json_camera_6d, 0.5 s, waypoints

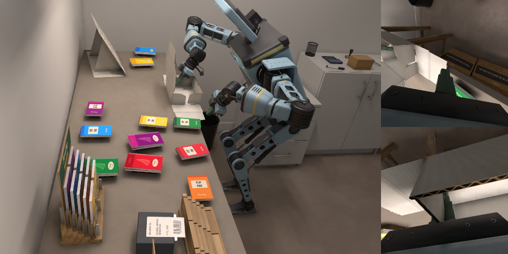R -80 -255 1995, -58 74 35, 19 54 -82, 3. L 91 -70 1669, -43 42 80, 4 89 -45, 0. Base. Camera 882, 10 -84 -53
{"right": {"position": [-0.080, -0.255, 1.995], "rotation": [0.794, 0.407, 0.452, 0.190, 0.540, -0.820], "gripper": 0.003}, "left": {"position": [0.091, -0.070, 1.669], "rotation": [0.900, 0.165, 0.404, 0.039, 0.891, -0.452], "gripper": 0.000}, "base": [0.000, 0.000, 0.000]}

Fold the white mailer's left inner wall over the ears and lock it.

{"right": {"position": [-0.080, -0.249, 1.999], "rotation": [0.795, 0.406, 0.451, 0.186, 0.545, -0.818], "gripper": 0.000}, "left": {"position": [0.098, -0.048, 1.667], "rotation": [0.886, 0.184, 0.425, 0.009, 0.911, -0.413], "gripper": 0.000}, "base": [0.000, 0.000, 0.000]}
